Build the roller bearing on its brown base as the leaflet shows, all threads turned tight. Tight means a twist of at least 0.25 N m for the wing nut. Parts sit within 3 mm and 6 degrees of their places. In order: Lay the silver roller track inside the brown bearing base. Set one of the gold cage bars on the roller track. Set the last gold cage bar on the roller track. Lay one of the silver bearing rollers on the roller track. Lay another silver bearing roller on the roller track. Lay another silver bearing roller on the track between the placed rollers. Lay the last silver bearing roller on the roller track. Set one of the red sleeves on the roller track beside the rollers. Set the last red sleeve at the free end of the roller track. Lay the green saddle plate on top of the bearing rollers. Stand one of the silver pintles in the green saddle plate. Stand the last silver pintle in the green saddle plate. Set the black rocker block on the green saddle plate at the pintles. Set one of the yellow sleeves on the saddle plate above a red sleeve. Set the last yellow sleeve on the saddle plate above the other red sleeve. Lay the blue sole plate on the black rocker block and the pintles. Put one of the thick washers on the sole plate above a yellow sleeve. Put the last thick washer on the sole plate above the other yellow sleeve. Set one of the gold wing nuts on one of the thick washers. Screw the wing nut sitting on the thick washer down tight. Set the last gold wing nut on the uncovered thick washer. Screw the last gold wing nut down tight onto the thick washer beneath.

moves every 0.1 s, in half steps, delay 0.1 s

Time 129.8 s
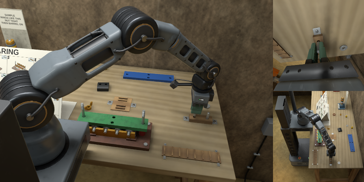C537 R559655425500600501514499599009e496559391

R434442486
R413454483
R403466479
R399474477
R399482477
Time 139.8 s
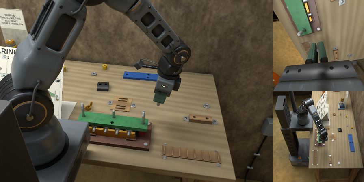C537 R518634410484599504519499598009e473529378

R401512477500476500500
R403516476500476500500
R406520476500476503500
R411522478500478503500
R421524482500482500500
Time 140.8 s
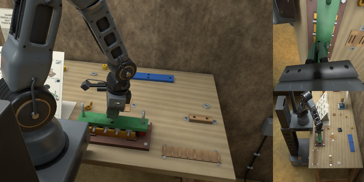C537 R480645401483599498487500599009e457522376

hold
hold
hold
R500500500
R500500500500500497500
R501498501501500493500
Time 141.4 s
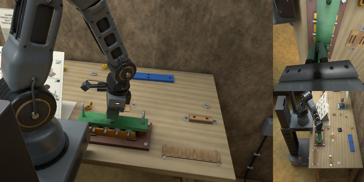C537 R480645401483599498487500599009e457522376

R501498501501500490500
R501500501501500490500
R501500501500498492500
R500500500
R500500500501500499500
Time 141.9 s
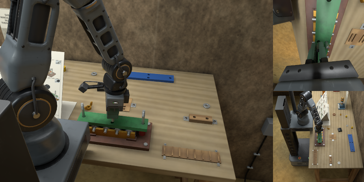C537 R481645401491600498486500599009e455521375

R500500500
hold
R500500500499500504500
R500502500498502514500
R500504500498502517500
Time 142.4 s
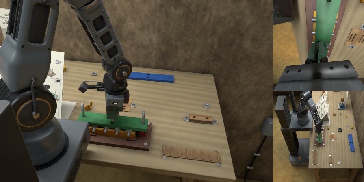C537 R481645401489599499487500599009e455521375

R500502500499500510500
R499502499
R499506499
R500510500
R500510500
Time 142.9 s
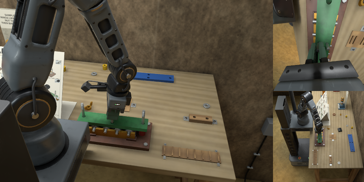C537 R480647401483598498487500599009e459523377

R500510500
R500510500
R500508500
hold
R500500500500500500510
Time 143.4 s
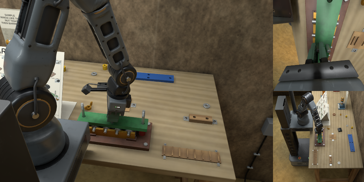C537 R480649401483598498487500599009e460524379

R500500500500500500508
hold
hold
hold
hold
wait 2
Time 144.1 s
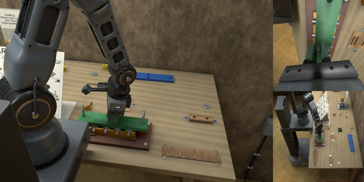C537 R480649401483598498487500599017e460524379

hold
R500480500
R502460507
R509462535499502501500
R517476567499502504540
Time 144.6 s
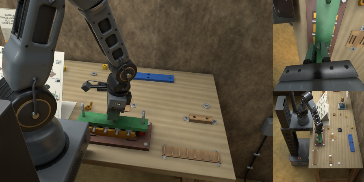C537 R481643402483598498488500599017e456522376

R522490588499502507540
R522496594499504507540
R518500598500504506540
R513500601500504506540
R500500600502504507540
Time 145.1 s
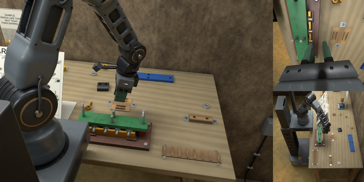C537 R486641427477597497490501600034e462528389

R490500600502504507500
R476504597500504506500
R463508594500504506500
R451520586502504507500
R447534579502504507500
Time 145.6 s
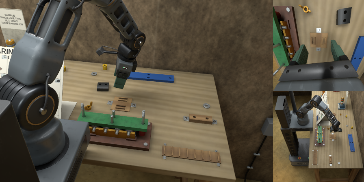C537 R480642453472596498494500600070e462537404

R445546572500504506500
R446550565500504506500
R453546554
R462538544502502504500
R472528531
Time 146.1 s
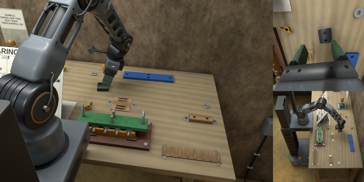C537 R466654471467594498497501600070e459548417

R481518521
R491508510
hold
hold
hold
hold
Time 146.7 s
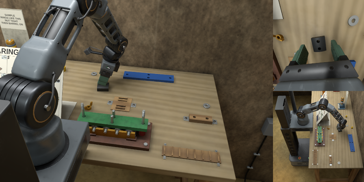C537 R463657474466594499497500600070e459551419

R499514499
R499530499500502500500
R499540499
R500538500
R500532500
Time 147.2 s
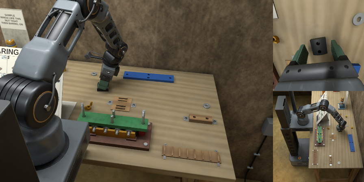C537 R462664474466594499498500600070e459554421

R499522501
hold
R500502500
R501500499500500500468
hold
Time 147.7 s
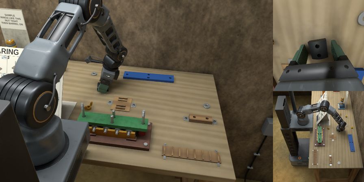C537 R462668474466594499498500600070e460557422

hold
hold
hold
hold
hold
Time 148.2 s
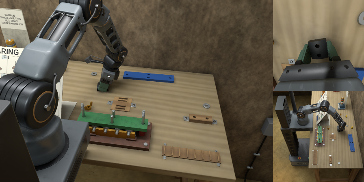C537 R462668474466594499498500600048e460557422

hold
R500480497500498500500
R501458493500496500500
R506438476501486501500
R511428453501474501500
R516424441500466500500
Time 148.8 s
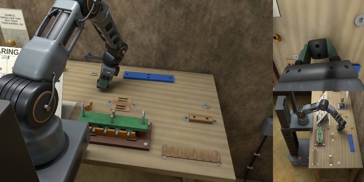C537 R463660472466594498493500600048e459551419

R516426438499464499500
R516436438499466499500
R516446438499466501500
R516458438499464501500
R516468438500464500500
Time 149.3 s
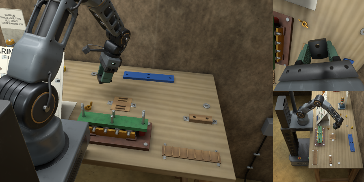C537 R467642454468594487460500591048e457535404

R516476438500464500500
R516482438500464500500
R516490438500466500500
R516496438499466499500
R516498438497464500500
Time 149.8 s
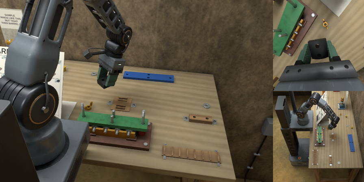C537 R471637439474594479434499576048e456530397

R514498440500464500500
R516498441500466500500
R517498440500466500500
R517498440500466500500
R516498441499466499500
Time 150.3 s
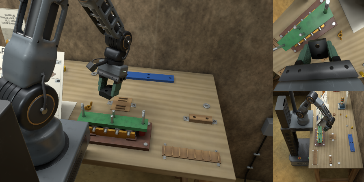C537 R476637422483594471414499550048e455526390

R516498441499466499500
R515500443500466500500
R513502450500470500500
R512506460499476499500
R508514477499486499500
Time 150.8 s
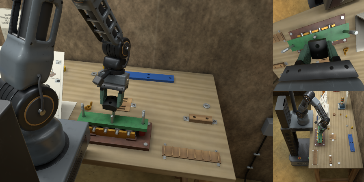C537 R480638406493594467402500519048e453523382

R502518489500494500500
R500510497
R500502500
hold
hold
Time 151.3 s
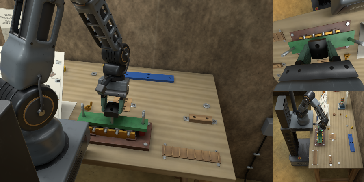C537 R481641403495594467401500515048e455523384

hold
R499500501
R499504501
R500506500
R500506500
R500508500499500501500
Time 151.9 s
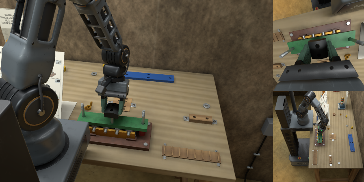C537 R481643403495594467401500515048e455524384

R500508500
R500508500
R500508500
R500508500
R500508500
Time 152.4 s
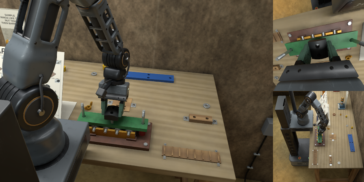C537 R481645403495594466401499515048e457525387

R500508500
R500508500
R499508501
R499508501
R500508500
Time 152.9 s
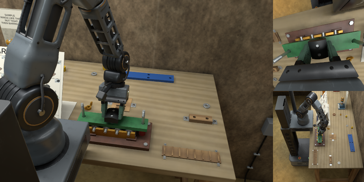C537 R481648403494594466401499515048e459527389

R500508500
R500508500
R500506500
hold
R500500500500500500510
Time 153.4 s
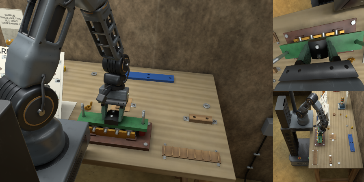C537 R481651403495594466401500515048e460528390

R500500500500500500508
hold
hold
hold
hold
hold
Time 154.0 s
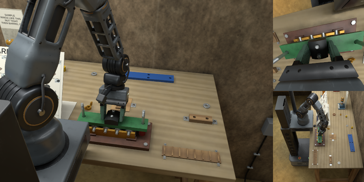C537 R481651403495594466401500515056e460528390

hold
R500478500
R499458507
R487456537503500500500
R478464572506500500490
R473472595507500498500
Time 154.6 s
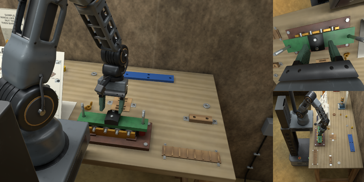C537 R479643409495595468401500515056e456525387

R470478600507500498500
R468482600508498500500
R466486602508500500500
R465488601508500500500
R463490602508500500500
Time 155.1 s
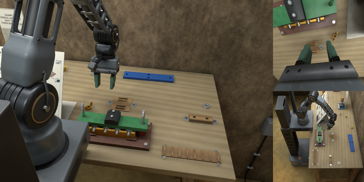C537 R470637436496596474401500514046e451527394

R459492601508500500500
R455496597508500500500
R449500594510500498500
R445502593510500498500
R440502589508500500500
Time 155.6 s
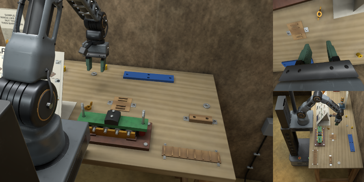C537 R456636465498598482401500514046e445535408

R437504586510500501500
R433510582511500500500
R428516578510500498500
R427528574508500500500
R427538571508500500500
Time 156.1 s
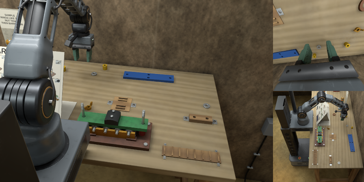C537 R439638484499599489401500513046e438543417

R426546565508500500500
R428550561508500500500
R429554560508500500500
R432554557507500498500
R440548551507500498500
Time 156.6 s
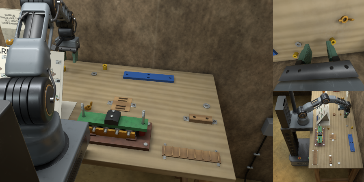C537 R419650501499600496401500513046e429559428

R449540543507500498500
R463530531506500500500
R475522521
R488510510
hold
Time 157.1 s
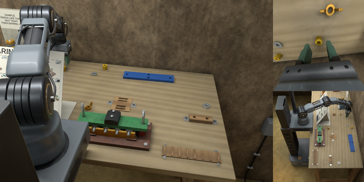C537 R408659510500600499401500513046e422576434

hold
hold
R501514499
R503528497
R503538497
R501536499503500500500
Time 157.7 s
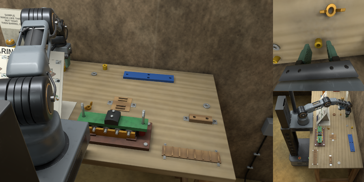C537 R408664510500600499401500513046e422579434

R500530500
R500518500
R500510500
hold
R500500500
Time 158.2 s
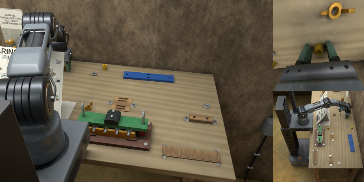C537 R408669510500600501401500513046e422581435

R500498500500500500468
hold
R500500500
hold
hold
hold
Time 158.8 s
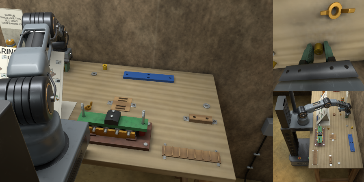C537 R408668510500600501401500513028e422581435

hold
hold
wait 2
R504478498
R511456494
R533442479
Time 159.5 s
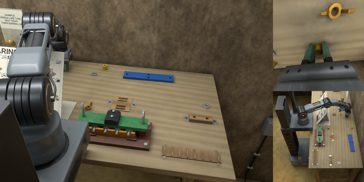C537 R409666510500600501401500513023e423577434

R556440462
R570438456
R573438453
R573438453
R574438451
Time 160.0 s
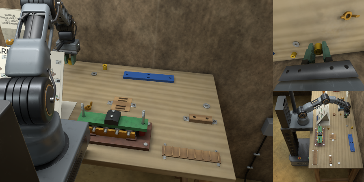C537 R423651500500600501401500513023e430558428

R574440451
R576444450
R578450447
R580458443
R581470438
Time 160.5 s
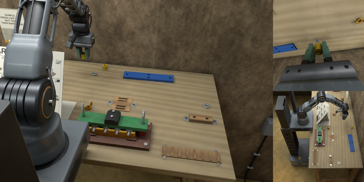C537 R444636487500600501401500513023e439541415

R581480433
R579490429497500500500
R578496427
R575500425
R570500421
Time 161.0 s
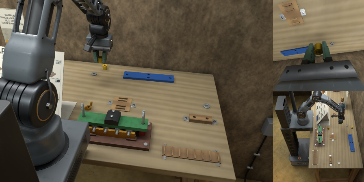C537 R467631467499600500401499513023e449530400

R567500418
R564500415
R561500412
R559500413
R556500410
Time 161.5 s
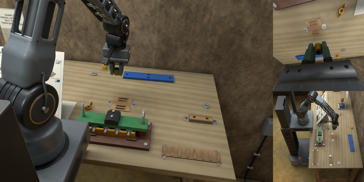C537 R485631444499600500401499513023e453525388

R553498407
R551498406
R551500406
R550500407
R548500409
